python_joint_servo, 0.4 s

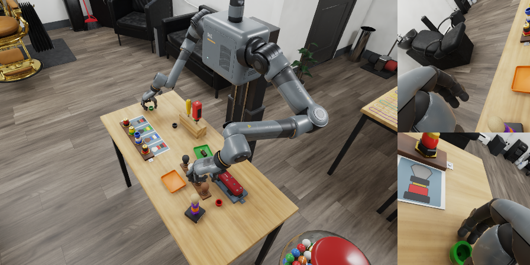R joints -31 55 -24 98 -4 -33 82, 308 -455 22, -9 7 -99, 85 -51 -11, 44, tips 17 17 123, 26 77 125, 6 77 125, -13 40 67. L joints -13 60 7 119 77 -64 -24, 469 370 288, 0 0 -100, -76 65 0, 58, tips 17 -10 124, 27 -84 125, 6 -85 125, -13 -40 66. Torso joints 837. Base. Camera 813 811 1064, -42 -59 -69, -82 57 1
right.servo_j([-0.548, 0.955, -0.425, 1.709, -0.076, -0.573, 1.440])
right.gripper.move(0.044)
right.move_thumb(0.017, 0.017, 0.123)
right.move_index(0.026, 0.077, 0.125)
right.move_middle(0.006, 0.077, 0.125)
right.move_ring(-0.013, 0.040, 0.067)
left.servo_j([-0.219, 1.054, 0.130, 2.083, 1.336, -1.124, -0.420])
left.gripper.move(0.058)
left.move_thumb(0.017, -0.010, 0.124)
left.move_index(0.027, -0.084, 0.125)
left.move_middle(0.006, -0.085, 0.125)
left.move_ring(-0.013, -0.040, 0.066)
torso.move(0.837)
base.move(0.000, 0.000, 0.000)

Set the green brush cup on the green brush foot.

right.servo_j([-0.547, 0.961, -0.428, 1.707, -0.075, -0.561, 1.432])
right.gripper.move(0.032)
right.move_thumb(0.017, 0.023, 0.123)
right.move_index(0.026, 0.070, 0.125)
right.move_middle(0.006, 0.070, 0.125)
